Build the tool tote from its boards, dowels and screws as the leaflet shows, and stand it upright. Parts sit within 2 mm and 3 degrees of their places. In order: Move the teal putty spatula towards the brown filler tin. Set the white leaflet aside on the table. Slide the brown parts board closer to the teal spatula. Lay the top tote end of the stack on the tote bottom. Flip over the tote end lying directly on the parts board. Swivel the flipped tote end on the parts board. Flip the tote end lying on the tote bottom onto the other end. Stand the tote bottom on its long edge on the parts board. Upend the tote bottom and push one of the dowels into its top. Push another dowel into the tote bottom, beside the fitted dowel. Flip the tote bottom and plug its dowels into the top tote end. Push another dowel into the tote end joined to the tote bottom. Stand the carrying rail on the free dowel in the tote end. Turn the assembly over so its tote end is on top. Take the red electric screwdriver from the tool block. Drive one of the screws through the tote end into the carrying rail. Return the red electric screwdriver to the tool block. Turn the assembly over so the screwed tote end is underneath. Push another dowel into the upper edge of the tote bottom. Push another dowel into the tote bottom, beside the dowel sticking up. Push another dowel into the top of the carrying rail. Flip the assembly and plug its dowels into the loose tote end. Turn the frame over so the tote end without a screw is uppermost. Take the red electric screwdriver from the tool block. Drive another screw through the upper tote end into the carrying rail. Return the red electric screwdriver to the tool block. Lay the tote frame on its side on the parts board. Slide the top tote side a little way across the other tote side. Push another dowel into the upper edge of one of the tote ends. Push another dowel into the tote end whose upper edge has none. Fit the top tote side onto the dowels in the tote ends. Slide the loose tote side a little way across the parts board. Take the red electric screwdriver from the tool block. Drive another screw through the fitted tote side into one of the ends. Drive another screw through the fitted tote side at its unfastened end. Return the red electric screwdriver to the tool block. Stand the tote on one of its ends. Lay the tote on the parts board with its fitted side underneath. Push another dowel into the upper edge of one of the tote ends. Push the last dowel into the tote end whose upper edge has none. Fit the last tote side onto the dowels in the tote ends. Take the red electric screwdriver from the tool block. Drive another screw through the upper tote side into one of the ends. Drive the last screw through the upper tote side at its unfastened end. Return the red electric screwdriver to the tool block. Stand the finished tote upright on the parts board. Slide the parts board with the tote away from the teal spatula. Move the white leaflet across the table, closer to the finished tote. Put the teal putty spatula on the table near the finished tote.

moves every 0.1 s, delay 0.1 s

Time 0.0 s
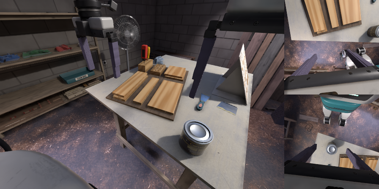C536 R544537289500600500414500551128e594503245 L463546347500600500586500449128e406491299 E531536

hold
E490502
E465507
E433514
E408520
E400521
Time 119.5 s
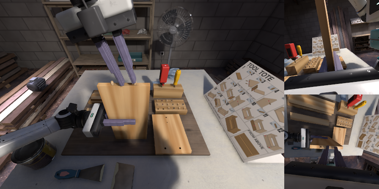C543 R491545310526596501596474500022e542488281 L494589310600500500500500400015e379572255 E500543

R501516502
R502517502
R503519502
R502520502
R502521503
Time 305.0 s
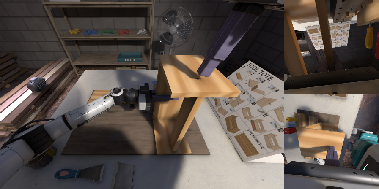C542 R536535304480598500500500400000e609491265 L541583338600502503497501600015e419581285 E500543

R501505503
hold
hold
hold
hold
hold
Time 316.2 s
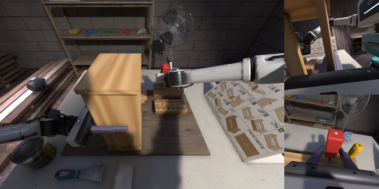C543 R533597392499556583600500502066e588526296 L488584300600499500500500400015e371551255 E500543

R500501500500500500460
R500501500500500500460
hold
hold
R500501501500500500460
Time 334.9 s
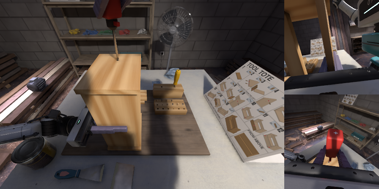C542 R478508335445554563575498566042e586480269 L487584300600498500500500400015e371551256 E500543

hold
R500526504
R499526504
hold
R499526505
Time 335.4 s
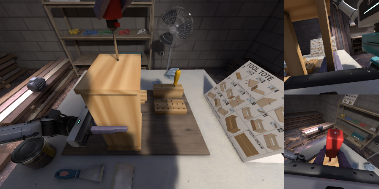C542 R478508335445554563574498567042e587480270 L487584300600498500500500400015e371551256 E500543

hold
R500526504
R500526504
hold
R499526505
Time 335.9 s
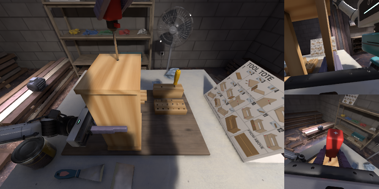C542 R478509335445554563575499567042e587480270 L487584300600498500500500400015e371551256 E500543

R499527504
hold
hold
R500527505
hold
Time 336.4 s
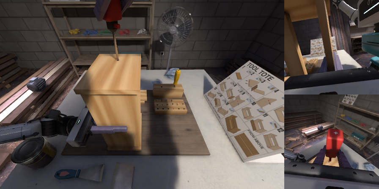C542 R478509335445554563574498567042e587480270 L487584300600498500500500400015e371551256 E500543

hold
hold
hold
R499527504
R499527504
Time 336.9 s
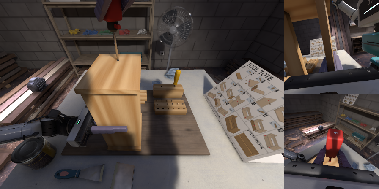C542 R478509335444554563574499567042e587480270 L487584300600498500500500400015e371551256 E500543

hold
R499528504
hold
hold
R499528505
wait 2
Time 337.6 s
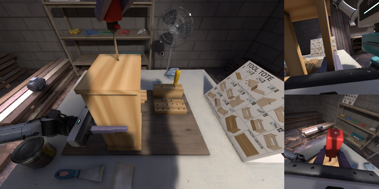C542 R478509335445554563575498567042e587480270 L487585301600498500500500400015e371551256 E500543

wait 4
R499525504
R499522504
R500516503
R500510502
R501503500
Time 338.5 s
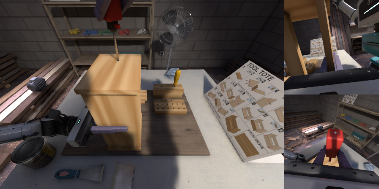C543 R478509335445555563575498566042e587480270 L488584300600498500500500400015e371550256 E500543

R501496499
R501488497
R502483497
R506481503500502501500
R512484510501505501500
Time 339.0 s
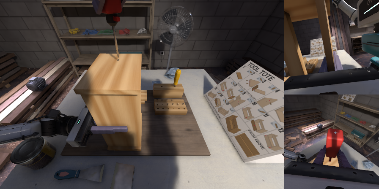C543 R479505334447558562576499565042e585479269 L488584300600498500500500400015e371550255 E500543

R524489519502510502500
R534495527502514503500
R541504533502516503500e512500493 L500500500
R544511536502517503500e510501494
R542517535502516502500e509503499
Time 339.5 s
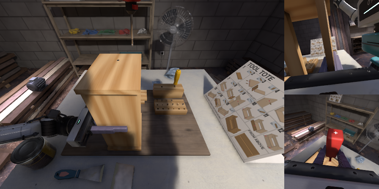C543 R493502346459555573588501548042e588478266 L488584300600498500500500400015e371550255 E500543

R537525533501514501500e506505504
R531534531500512500500e503507508
R527540529500510500500e501509511
R523546528499508499500e499511514
R520550527499507499500e497514517
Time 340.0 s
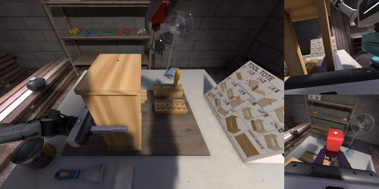C543 R513518365478553582597503525042e592482269 L488585300600498500500500400015e371550255 E500543

R518551526499507499500e495516519
R519551526499506499500e494518520
R519551526498506499500e493520521
R519551526498506499500e496528525
R518550525499507498500e498533525
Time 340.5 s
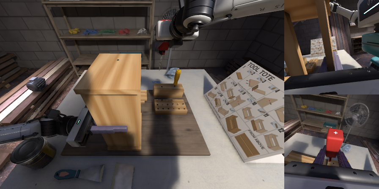C543 R524546380489556582599502512042e589491280 L488584300600498500500500400015e371550255 E500543

R517548523500506499500e496531522
R513542518500505499500e494525516
R510535513499503499500e497524513
R505527507e503525510
R503520503500501500500
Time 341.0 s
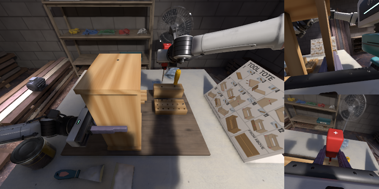C543 R532571391499558582600499502042e587507290 L488584300600498500500500400015e371550255 E500543

R501514500
R499507500
R500503499
hold
hold
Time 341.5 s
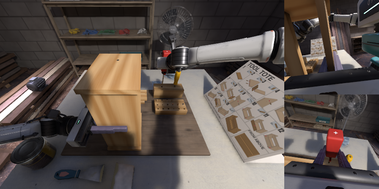C543 R532579392499558582600499501042e587513293 L488584300600498500500500400015e371550255 E500543

hold
hold
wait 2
R499499500501500500500
hold
hold
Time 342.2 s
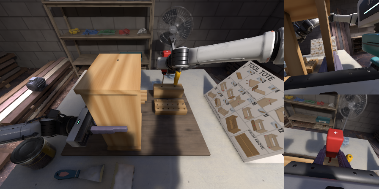C543 R532578392499557582600499501042e587513293 L488584300600498500500500400015e371550255 E500543

R500500500
R501502500
R501504500500500501500
R501506501
R500506501501500501500
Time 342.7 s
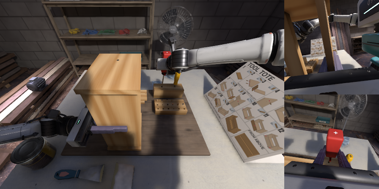C543 R533580392499558582600500501042e588514293 L488584300600498500500500400015e371550255 E500543

R499506500
R500505499
R500503499
R500502500
hold
